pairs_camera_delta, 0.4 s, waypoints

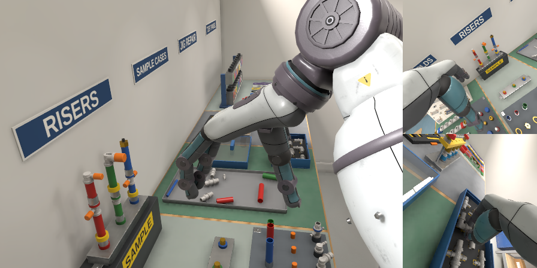R 381 61 1441, 30 90 33, 35 -43 84, 3, tips 22 41 153, 24 75 155, 9 54 84. L 59 80 463, 6 91 42, 94 9 -32, 119, tips 22 14 152, 30 -130 154, 6 -130 154. Base. Camera 714, -6 -91 -41

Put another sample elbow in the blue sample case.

R: position x=-7 y=+0 z=+1 rotation rx=+0.0 ry=-0.1 rz=+0.0 grip=-3 thumb thumb_x=+1 thumb_y=+4 thumb_z=-1 index index_x=+0 index_y=-4 index_z=-1 middle middle_x=+0 middle_y=+0 middle_z=+0 | L: position x=+0 y=+1 z=+0 rotation rx=-0.2 ry=+0.1 rz=-0.1 | base forward=+0 left=+0 turn_left=+0.0
